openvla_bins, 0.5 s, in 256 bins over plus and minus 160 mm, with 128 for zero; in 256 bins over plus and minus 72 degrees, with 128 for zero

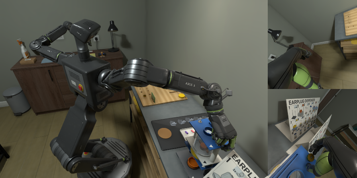R 356 220 636, 0 82 57, 44 51 -74, 32, tips 14 23 124, 24 70 125, 6 70 125, -10 40 62, -22 40 55. L -447 -392 1409, 3 84 55, -67 42 -61, 96, tips 15 12 123, 21 -106 124, 4 -106 125, -13 -107 122, -28 -104 102. Base. Camera 815, -3 -84 -55

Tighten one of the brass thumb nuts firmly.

127 128 127 127 56 79 86 128 128 128 128 128 128 128 128 128 128 128 131 128 128 130 128 128 128 128 128 128 255 128 128 128 128 128 128 128 128 128 128 128 128 128 128 128 128 128 128
